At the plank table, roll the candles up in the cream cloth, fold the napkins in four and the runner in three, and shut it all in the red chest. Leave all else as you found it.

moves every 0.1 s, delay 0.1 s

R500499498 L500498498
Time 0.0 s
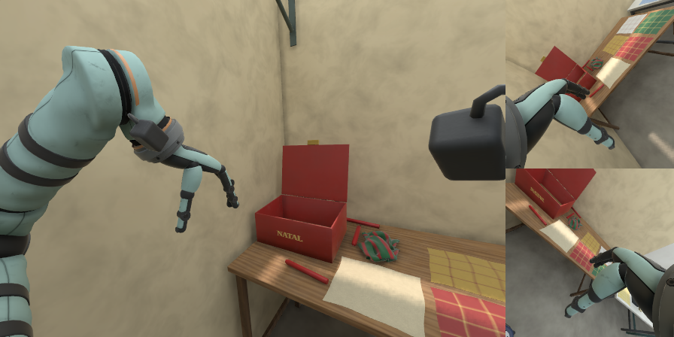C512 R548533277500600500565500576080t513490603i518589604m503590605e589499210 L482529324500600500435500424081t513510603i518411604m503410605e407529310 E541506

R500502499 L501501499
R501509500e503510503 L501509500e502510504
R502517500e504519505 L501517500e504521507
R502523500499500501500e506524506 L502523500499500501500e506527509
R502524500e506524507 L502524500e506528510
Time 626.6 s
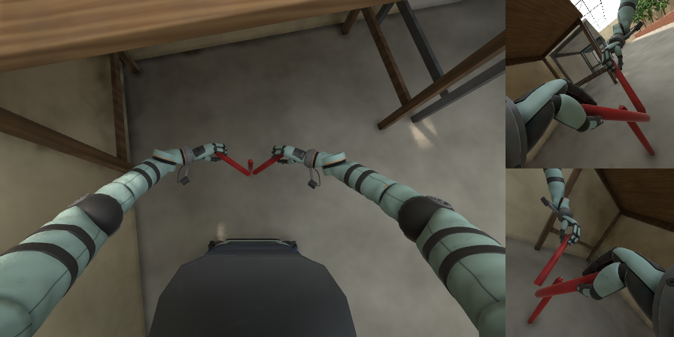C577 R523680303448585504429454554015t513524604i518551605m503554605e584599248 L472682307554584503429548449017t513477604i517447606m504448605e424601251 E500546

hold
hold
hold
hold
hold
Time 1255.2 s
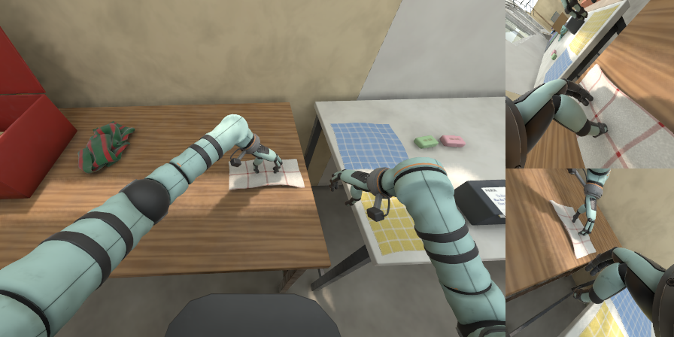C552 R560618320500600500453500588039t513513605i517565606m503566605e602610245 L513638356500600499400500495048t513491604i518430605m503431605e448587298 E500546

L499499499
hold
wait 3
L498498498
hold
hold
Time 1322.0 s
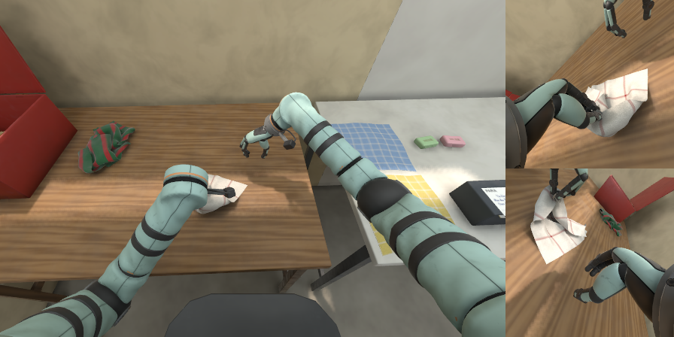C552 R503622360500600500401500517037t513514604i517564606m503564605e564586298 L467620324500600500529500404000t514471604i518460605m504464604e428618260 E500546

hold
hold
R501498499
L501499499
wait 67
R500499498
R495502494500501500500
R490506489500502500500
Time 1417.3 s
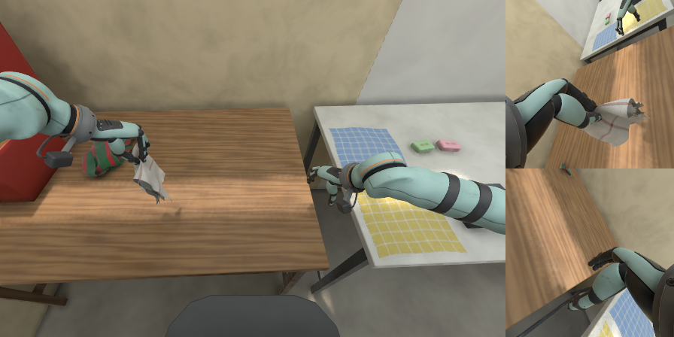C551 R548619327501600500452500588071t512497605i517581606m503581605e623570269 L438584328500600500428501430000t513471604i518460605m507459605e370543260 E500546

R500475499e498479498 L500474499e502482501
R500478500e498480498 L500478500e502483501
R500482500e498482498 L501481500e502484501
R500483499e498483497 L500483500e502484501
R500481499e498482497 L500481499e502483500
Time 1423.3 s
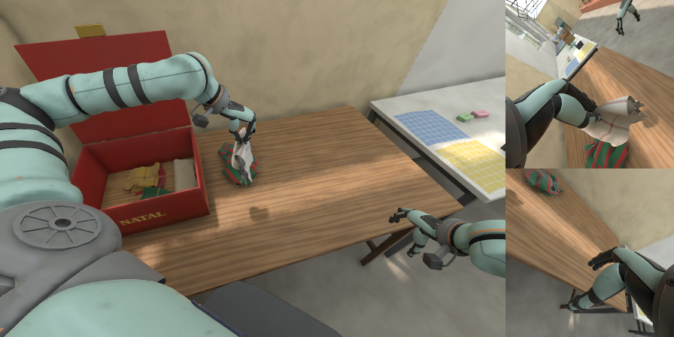C550 R600621287500600499513500599071t512497605i517581606m503581605e624572195 L512587352500600500401500486000t513471605i518460605m507459605e417546336 E536548

E589505
E554503
hold
hold
hold
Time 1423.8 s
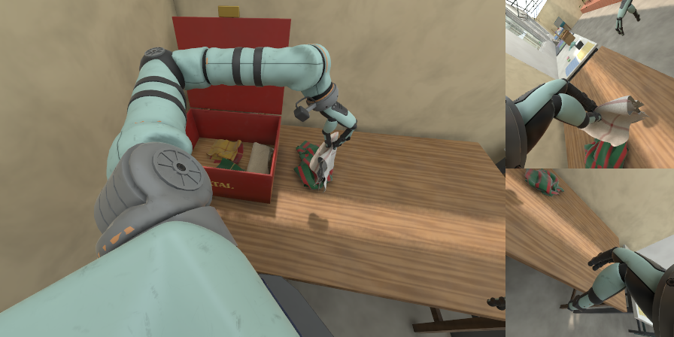C550 R612621254500600499544501590071t512497605i517581606m503581605e607572159 L549587343500600500402500518000t513471605i518460605m507459605e454546357 E554549

hold
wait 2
L490498506500500502500
L480498514500500504500
L473499521500499506500
L469499524499499508500
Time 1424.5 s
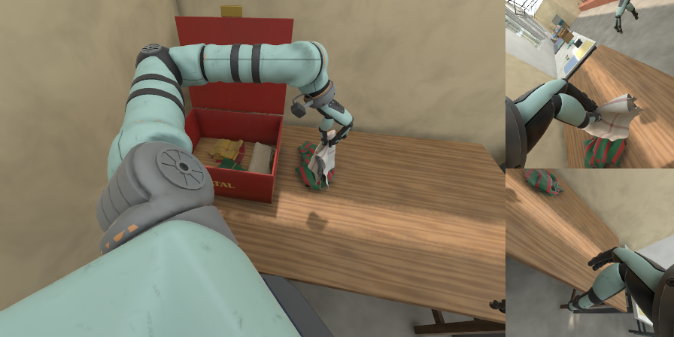C550 R612621253500600499544500590071t512497605i517581606m503581605e606572158 L544587347496600500402496518000t513471605i518460605m507459605e449542355 E554549

L468498525499499508500
L468498526499499507500
L468498525500499507500
L468499525500500508500
L468499525499500508500
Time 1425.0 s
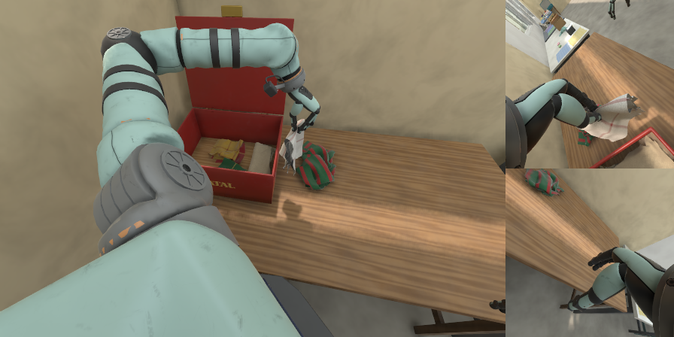C550 R613621253500600499544500590071t512497605i517581606m503581605e606572158 L526587362482598498403483516000t513471605i518460605m507459606e440534351 E554549

L468499525500499508500
L468499525500499508500
L468498525500499508500
L467499524500499508500
L467500524499499508500
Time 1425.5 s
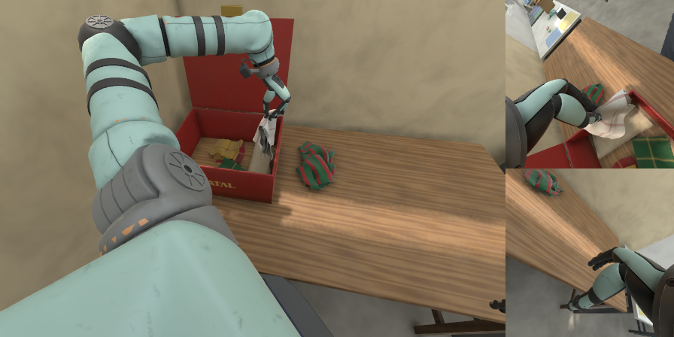C550 R613621253500600499544500590071t512497605i517581606m503581605e606572158 L508587377469595497406469515000t513471605i518460605m507459606e437530348 E554549

L467502522499499508500
L466505519499499508500
L464509515499499508500
L463512511499499508500
L463514510498499508500
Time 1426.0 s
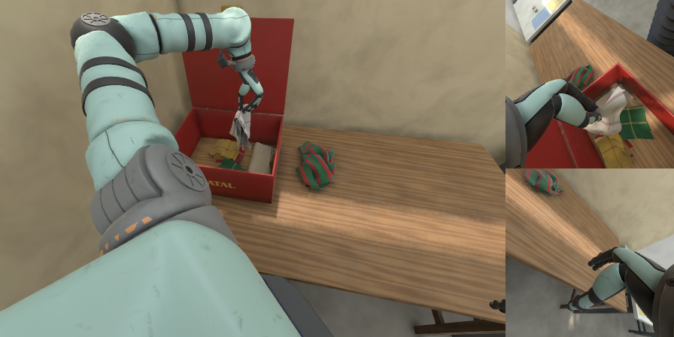C550 R613621253500600499544501590071t512497605i517581606m503581605e606572158 L488590388456589493411457514000t513471604i518460605m507459606e435529347 E554549

L463515509498499507500
L464515508498499507500
L464516508498499507500
L464516508499499507500
L464517507499500507500
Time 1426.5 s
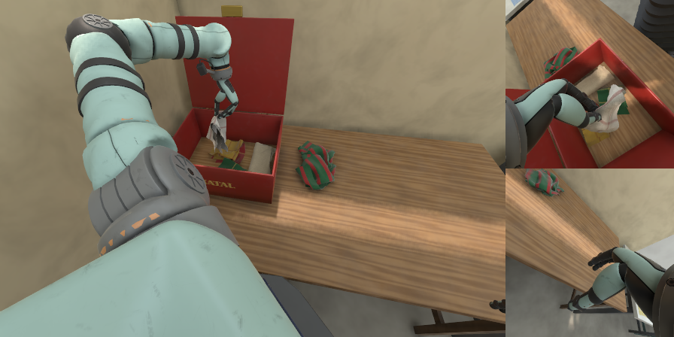C550 R613621253500600499544501590071t512497605i517581606m503581605e607572158 L468600394445582488417446514000t513471604i518460605m507459606e434531347 E554549

L465519505499500505500
L466521503499500503500
L468523500500500502500
L470526499
L472529498
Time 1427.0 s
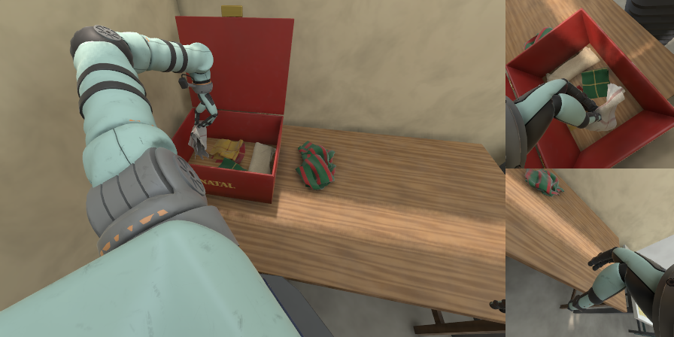C550 R613621253500600499544501590071t512497605i517581606m503581605e607572158 L449613396439578486421441515000t513471604i518460605m507459606e433535347 E554549

L476530497
L484524498
L492517498
L497508498
L499501498
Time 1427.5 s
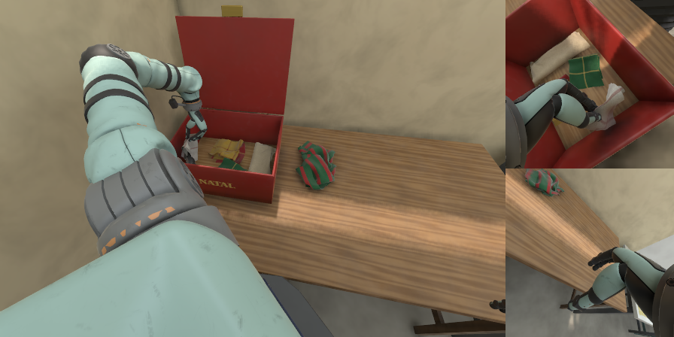C550 R613621253500600499544501590071t512497605i517581606m503581605e607572158 L439627396439578486421441515000t513471604i518460605m507459606e433542348 E554549

hold
hold
hold
hold
L501498499
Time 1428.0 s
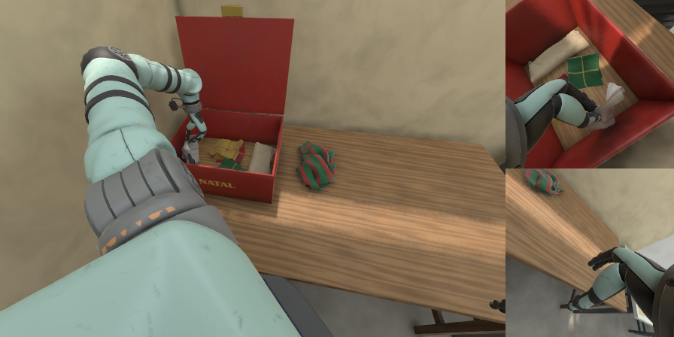C550 R613621253500600499544501590071t512497605i517581606m503581605e607572158 L439627396439578487421441515000t513471604i518460605m507459606e432542348 E554549

hold
hold
hold
L500498498
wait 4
L499500499500502498500
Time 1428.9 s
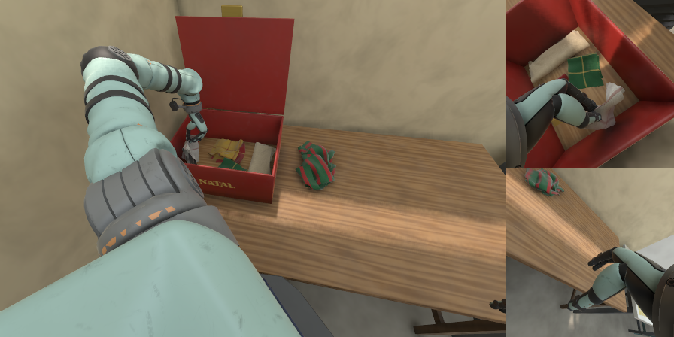C550 R613621253500600499544501590071t512497605i517581606m503581605e607572158 L440627396439578487421441515000t513471604i518460605m507459606e432542348 E554549

L497501499500504496500
L495502498499505494500
L495503498499506493500
L495504498499507492500
L495504498499506492500
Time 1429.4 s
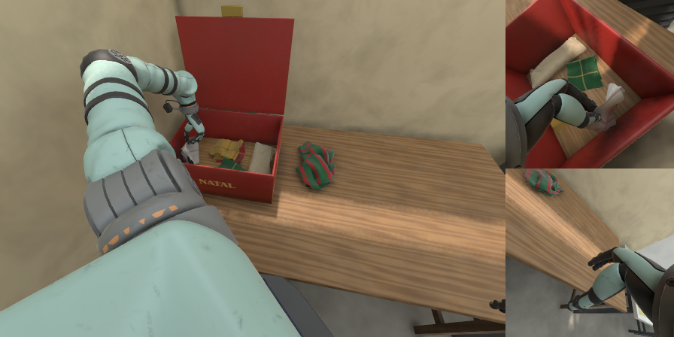C550 R613621253500600499544501590071t512497605i517581606m503581605e607572158 L438629396448585491416451524000t513471604i518460605m507459606e431543347 E554549

L496506497499506493500
L499507498499505494500
L503509498500503497500
L508510496
L512507495500500500500
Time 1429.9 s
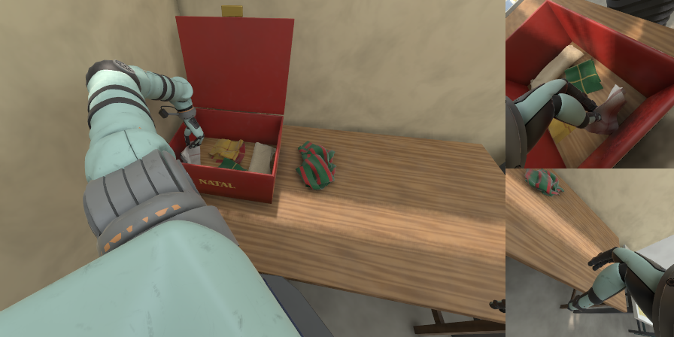C550 R613621253500600499544501590071t512497605i517581606m503581605e607572158 L439635395455589494415458531000t513471604i518460605m507459606e431548347 E554549

L514505495
L515504495500499499500
L516502495
L516502495
L516503495500499499500e504500502
